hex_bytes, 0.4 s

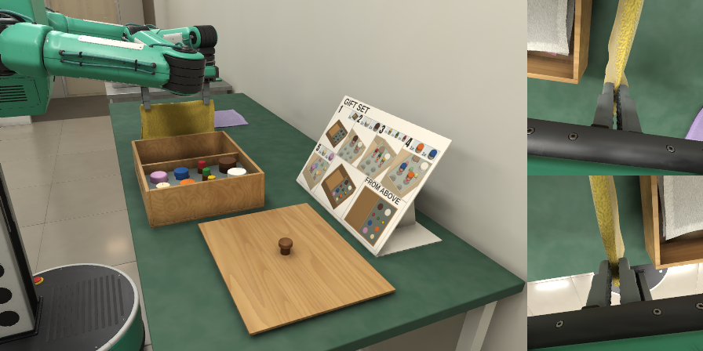R -381 344 1277, 0 100 1, 37 1 -93, 10. L -195 344 1348, -1 100 1, -36 -1 93, 5. Base. Camera 544, 1 42 91, 100 -1 0

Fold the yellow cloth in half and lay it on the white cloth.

7F49EF7F3800800800F298136207F980C7EE7E5F52800800800
